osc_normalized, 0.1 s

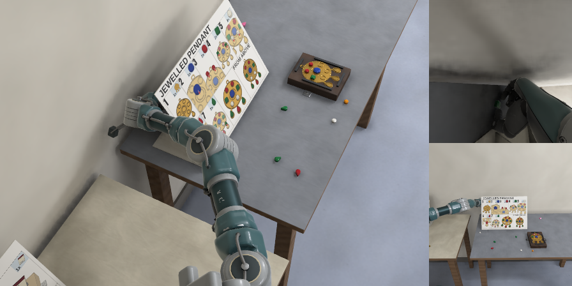R 430 -778 2, -40 -24 -88, 53 -85 -1, 12, tips 18 28 107, 17 66 108, 6 44 74, -10 40 66, -22 39 59. Base. Camera -2 304 1471, 14 -56 -81, -98 -19 -3

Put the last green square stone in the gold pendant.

[-0.001, 0.004, -0.009, 0.000, 0.000, 0.000, 0.74, 0.000, 0.000, 0.000, 0.000, 0.000, 0.000, 0.000, 0.000, 0.000, 0.000, 0.000, 0.000, 0.000, 0.000, 0.000, 0.000, 0.000, 0.000]
